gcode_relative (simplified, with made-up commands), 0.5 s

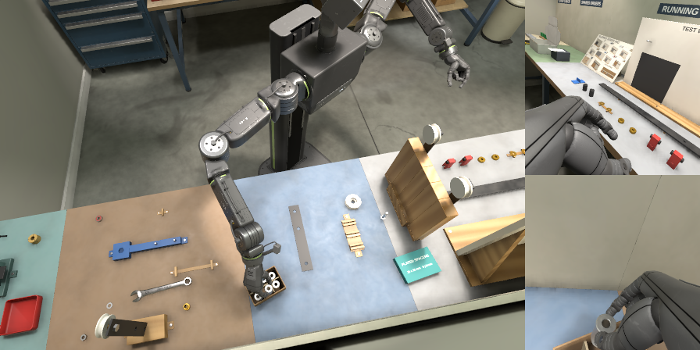R 487 -647 98, 39 20 -90, 51 -86 4, 11, tips 12 22 105, 13 55 106, 6 37 54, -8 35 48, -18 35 44. L 400 403 194, 47 -67 -58, -82 -57 0, 15, tips 13 -20 104, 13 -59 105, 5 -36 62, -8 -34 55, -18 -33 50. Base. Camera 610 -709 1098, -39 27 -88, 64 77 -5

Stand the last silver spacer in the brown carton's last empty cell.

T1 G91 G1 X-1.5 Y-0.7 Z-0.9 A0.3 B-0.2 C0.0 S0.0
T2 G91 G1 X0.0 Y0.0 Z0.0 A0.0 B0.0 C0.0 S15.0
